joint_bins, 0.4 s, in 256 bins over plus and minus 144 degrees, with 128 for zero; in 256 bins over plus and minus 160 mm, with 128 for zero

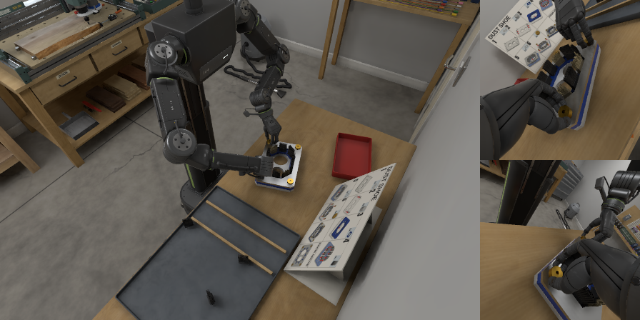R joints 58 40 -90 80 108 -65 -98, 427 -147 905, 1 1 -100, -58 81 0, 16, tips 14 23 104, 20 52 105, 4 52 104, -8 34 48, -18 35 43. L joints 24 34 -75 118 0 -71 61, 363 35 905, 0 -1 -100, -94 34 0, 16, tips 12 -24 104, 20 -54 105, 5 -52 105, -8 -35 47, -18 -35 43. Torso joints 885. Base. Camera 823 -736 1873, -41 48 -78, 80 59 -5

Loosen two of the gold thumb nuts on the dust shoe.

128 128 128 127 128 127 128 3 128 128 128 128 128 128 128 129 129 128 129 127 128 128 128 128 128 128 128 128 127 128 4 128 127 128 128 128 128 128 127 128 128 127 127 128 128 128 128 128 128 128
